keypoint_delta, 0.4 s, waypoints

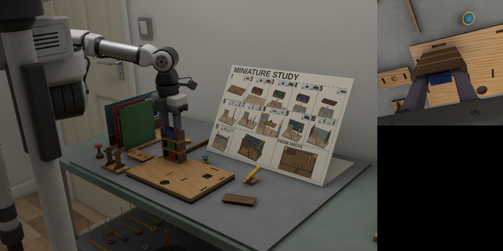R -79 424 1165, 0 100 0, 71 0 -70, 39. Base. Camera 543, -2 33 94, 100 7 0

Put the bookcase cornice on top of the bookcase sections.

R500485500495499505505499495 B500500500
